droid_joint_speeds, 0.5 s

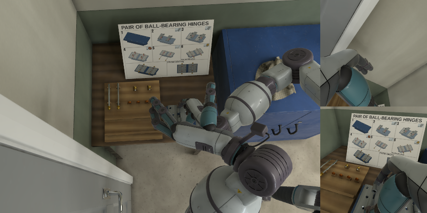R joints 42 50 -54 124 8 -99 132, 615 -264 119, 45 16 -88, 35 -94 1, 35, tips 22 20 153, 21 96 154, 9 55 79. L joints 80 0 -32 121 20 -111 116, 616 -146 707, 43 -82 -37, -85 -51 14, 119, tips 21 14 152, 30 -130 154, 6 -130 154. Torso joints 550. Base. Camera 602 88 1385, 8 -27 -96, -96 -29 0

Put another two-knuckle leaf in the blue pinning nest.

[-0.04, 0.01, 0.00, 0.00, -0.03, 0.03, 0.02, 0.83, 0.000, 0.000, 0.000, 0.000, 0.000, 0.000, 0.000, 0.000, 0.000, 0.00, 0.00, 0.00, 0.00, 0.00, 0.00, 0.00, 0.00, 0.000, 0.000, 0.000, 0.000, 0.000, 0.000, 0.000, 0.000, 0.000, 0.000, 0.000, 0.000, 0.000]
